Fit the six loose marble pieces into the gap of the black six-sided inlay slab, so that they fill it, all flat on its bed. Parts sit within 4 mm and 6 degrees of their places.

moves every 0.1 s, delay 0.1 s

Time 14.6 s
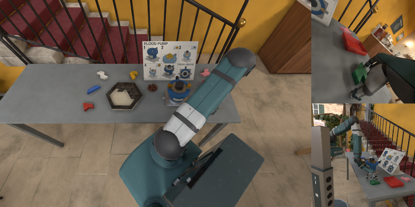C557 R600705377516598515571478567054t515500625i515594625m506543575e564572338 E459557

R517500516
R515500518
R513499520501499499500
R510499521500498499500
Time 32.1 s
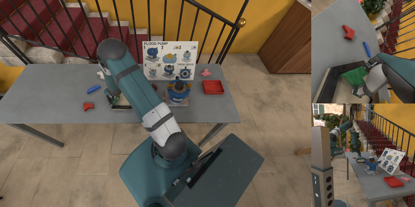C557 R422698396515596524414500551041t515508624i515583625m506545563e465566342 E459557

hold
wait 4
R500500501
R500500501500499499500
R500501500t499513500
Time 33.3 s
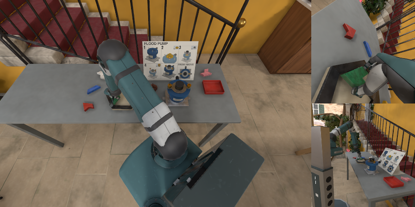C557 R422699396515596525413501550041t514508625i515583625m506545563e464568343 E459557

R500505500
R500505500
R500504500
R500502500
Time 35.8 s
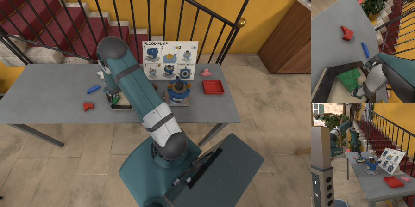C557 R422694396515596525413501550047t514505625i515589626m506544568e466564341 E459557

Rm500499504
Rm500500502
R494499503499501501500t500510500i500489500m500500501
R485497508497503502500
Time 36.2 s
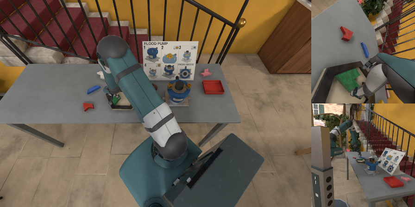C557 R422693396515596525413501550047t515505625i515589626m506543574e466563341 E459557

R473495515495505503500t500510500i500491500
R463494520494507504500t500502500i500498500
R456495524493509506500t500501500i500498500
R453497525492510506500t500498500i500498500
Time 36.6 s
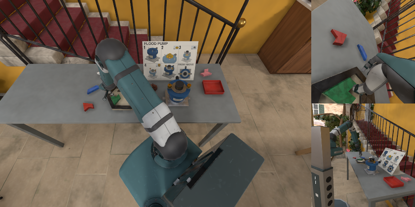C557 R412692402512598518417501556031t515515625i515578626m506543574e463567342 E459557

R451500526492511507500t501504499i501493499m500500499
R451503526492512508500t500502500i500500499m500500501
R453506526493512508500i500502500m500500501
R455509524494511508500
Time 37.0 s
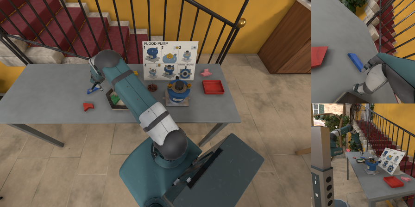C557 R392692412505600504427501568027t515516624i516574625m506543574e457580345 E459557

R461509520495509507500
R470508516496507506500
R481506511498505504500
R492503505
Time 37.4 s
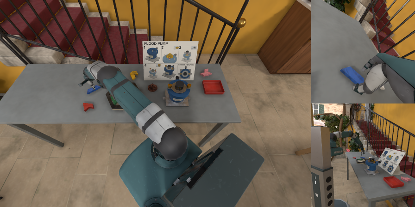C557 R375695421496600496437501577029t515516625i515578625m506543575e452599347 E459557

hold
hold
R500500500
hold
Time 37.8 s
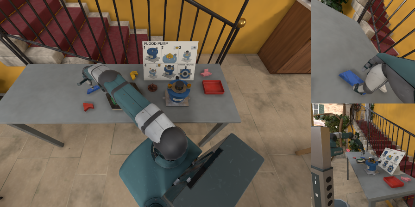C557 R373696422495600495438500579029t515516625i515578625m506543575e451603347 E459557

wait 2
R500506500t500503500i500497500m500500499
R500513501t500508499i500493499m500500498
R500517501t500503500i500497500m500500499
R500517501t500499500i500501500m500500501
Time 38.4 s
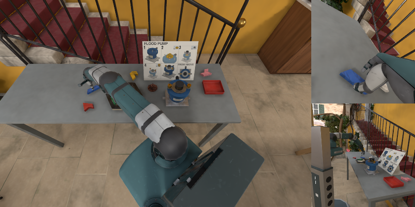C557 R373699422495600495438500579023t515521624i515573625m506543573e451605348 E459557

R501517500
R500514500i500501500
R500509500
R500503500
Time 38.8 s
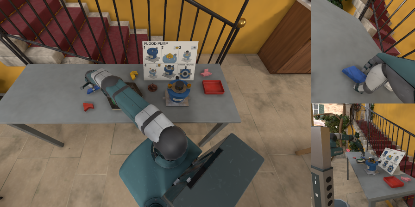C557 R373706422495600495438500579026t515518625i515575625m506543574e451612348 E459557

hold
Rt500506500i500495500
hold
Rt500506500i500495500
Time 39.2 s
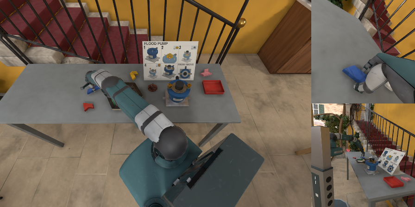C557 R373706422494600495438500579022t515521625i515573625m506543574e451613348 E459557

Rt500505500i499500500
Rt500505500i500501500
Rt500505500i500501500
Rt500501500i500498500
Rt500505498i500493499m500500499
Rt500510497i501488498m500500497
Rt501513496i502487497
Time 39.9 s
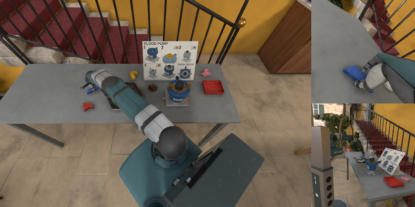C557 R373706422494600495438500579014t515528624i515571625m506543573e451613348 E459557

Rm500500497
Rt501513497i501487497m500500497
Ri501487497m500500497
Rm500500497
hold
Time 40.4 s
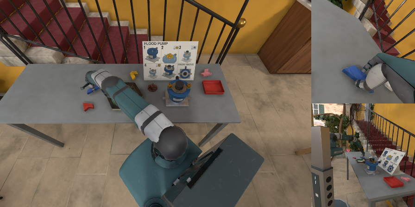C557 R373706422494600495438500579013t515528624i515570625m506543569e451613348 E459557

Rm500500497
R500500500502495498500
R499500499505490495500m500500497
R499500498507487493500
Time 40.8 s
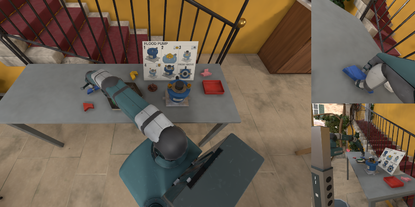C557 R373706422497600497435500576013t516528624i515570625m506543566e451613348 E459557

R498500498507486493500
R498500498508485493500m500501498
R498500498509485493500
R499500498509485494500
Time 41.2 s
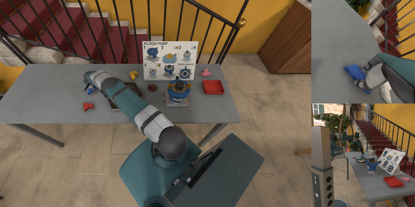C557 R373706422506599509421500561014t516529624i515570625m506544563e450613347 E459557

R499500498509486494500
R500500497510486494500
R500500497511486495500
R500501497511486495500
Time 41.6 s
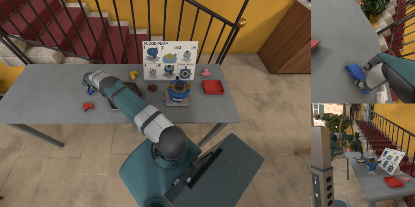C557 R373706422511596524410500543014t516529624i515570625m506544563e449611346 E459557

R500501498511487496500
R500501498511488497500
R501500498510490497500t499512496m500501500
R500499499502497499500
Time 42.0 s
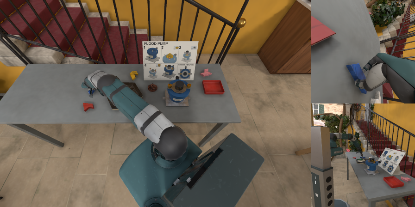C557 R373706422510591541403500525014t516529624i515570625m506544563e449608345 E459557

R500497501494506501500
R500495502490510503500
R500492502490511503500
R500484502493508503500
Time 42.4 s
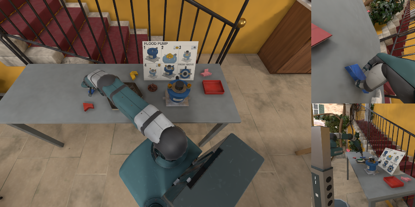C557 R373705421512594533405500533014t515528624i515570625m506545563e449608345 E459557

R500476501497505502500
R500473500
R500476500
R500485500
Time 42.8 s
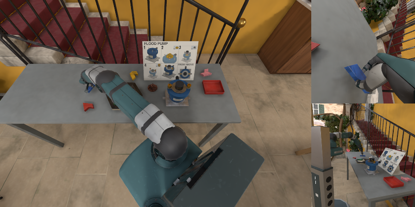C557 R373696422511595528408499538014t515528624i515570625m506545563e449602346 E459557

R501494500
hold
hold
R510497498
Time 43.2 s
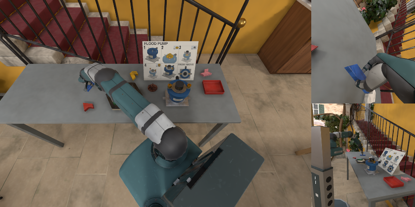C557 R373694422511595528408500538014t515528624i515570625m506545563e450599345 E459557

R521495495500501500500
R532493493501502500500
R540492491501503500500
R545492490501503500500
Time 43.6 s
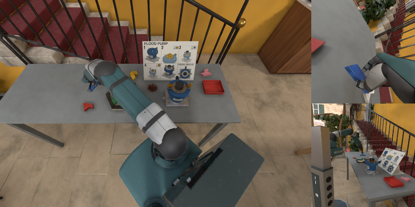C557 R382692419512595529408499540014t515528624i515570625m506545563e452590345 E459557

R549493489501504500500
R551496489501504500500
R551498489501504500500
R547500490501504499500
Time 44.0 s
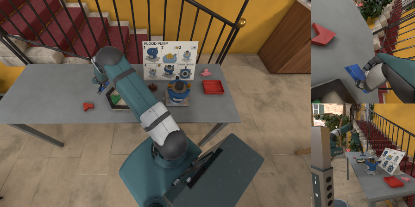C557 R402689414513594531411497545014t515528624i515570625m506545563e460574344 E459557

R542503492500504499500
R528511495500503500500
R515516498
R506513499
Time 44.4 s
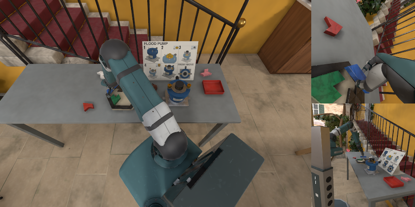C557 R416692411514594531413496549014t515528624i515570625m506545563e465568345 E459557

hold
hold
R500499501500500500500
hold
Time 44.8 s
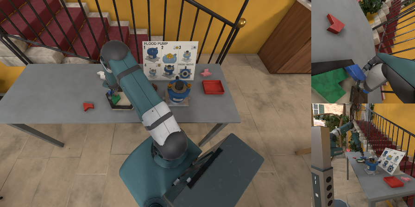C557 R418694411514594531413497549014t515528624i515570625m506545563e465570346 E459557

R500499500
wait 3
R500502501499501500500
R500504502
R500504501499501500500
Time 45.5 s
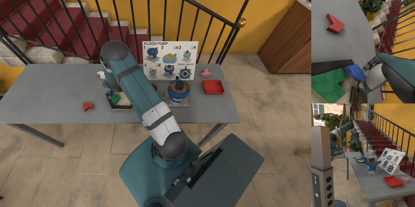C557 R417695411514594531413497550014t515528624i515570625m506545563e465570346 E459557

R500503500
R500504500
R500506500
R500507500
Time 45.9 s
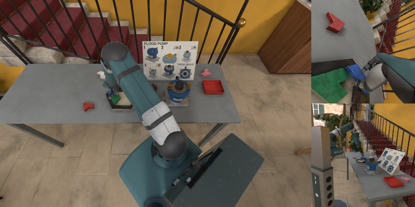C557 R417697411515594529414498551014t515528624i515570625m506545563e465572347 E459557

R500506500
R501506500
R501506500
R500504500
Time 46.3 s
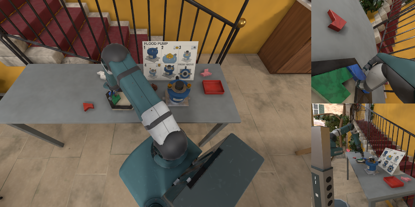C557 R418700411515594529414498551014t515528624i515570625m506545563e464574348 E459557

hold
hold
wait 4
Rt501506499i501493499
Rt500499500i500499500
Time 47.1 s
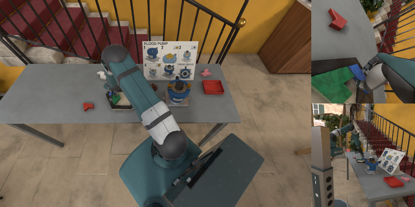C557 R418701411515594530414497551014t515528624i515570625m506545563e464575348 E459557

Rt500498500i500502500
Rt500497500i500504500
hold
hold
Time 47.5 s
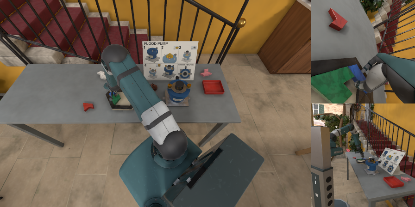C557 R418701411515594530414497551018t515525624i515572625m506545563e464575348 E459557

hold
hold
R500496500
R500488500
R500481500t500498500i500499500m500499504
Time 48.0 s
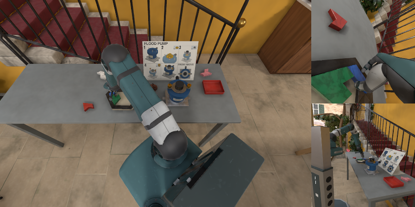C557 R418700411515594530414497551020t515524624i515574625m506545563e464575348 E459557

R501479500t500497500m500499506
R500483500m500500506
Rm500500506
R500498500m500500505
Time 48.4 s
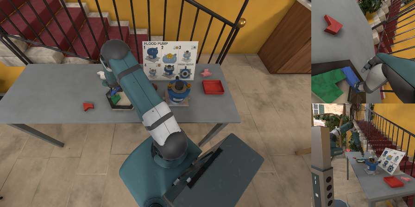C557 R417692411514594530414497551022t515522624i515573625m506544569e466569345 E459557

Rm500499504
Rm500500502
R503500504500502501500t500487500i500512500m500500502
R508499512499505502500t500478500i500521500m500500501
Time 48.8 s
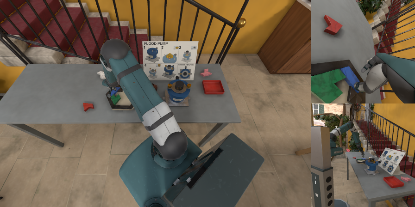C557 R418692412515594530414497551022t515521624i515573625m506544573e466569345 E459557

R514498521498509504500
R519497529498512505500
R522497535498514506500
R525497539498515507500
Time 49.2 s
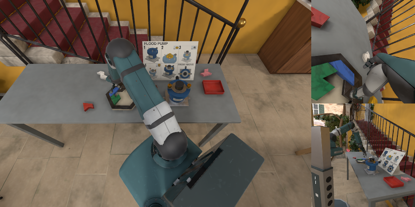C557 R424691421513596525422494562053t515500624i515594625m506544574e469570348 E459557

R528498541498516507500
R529500543498516508500
R530501544499516508500
R530502544500515508500
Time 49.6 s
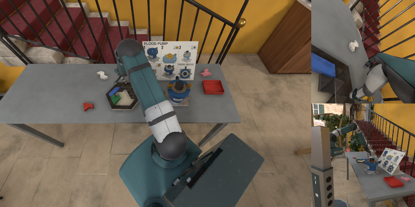C557 R434691438507598519439489579054t515499624i515594625m506544574e475574354 E459557

R530503543501515508500
R530505543501515508500
R529506542501514508500
R527507539502512507500
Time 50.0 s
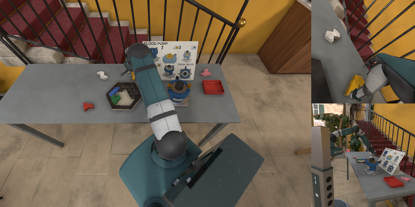C557 R446693455500598519459483590054t515499624i515594625m506544574e482582361 E459557

R524506532502510506500
R519505525502507505500
R512503517502505503500
hold
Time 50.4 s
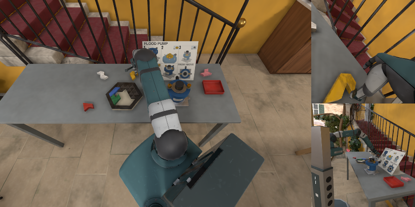C557 R455695468494598521473479594054t515499624i515594625m506544574e487592366 E459557

hold
hold
hold
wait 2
R500500500
